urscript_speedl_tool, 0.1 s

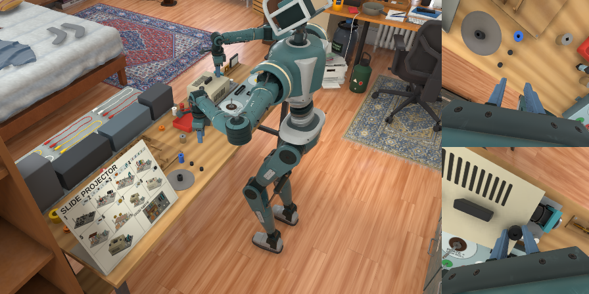R -26 1080 1840, 0 100 0, -13 0 99, 28. L -96 1050 1246, 1 100 0, 15 0 99, 37. Base. Camera 1201, -1 67 75, 100 1 0

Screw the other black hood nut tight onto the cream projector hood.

speedl(in_tool([0.000, 0.000, 0.000, 0.01, -0.01, 1.80]), a=5) # right
rq_move(195) # right
speedl(in_tool([0.000, 0.000, 0.000, 0.00, 0.00, 0.00]), a=5) # left
rq_move(169) # left
set_base([0.000, 0.000, 0.00])
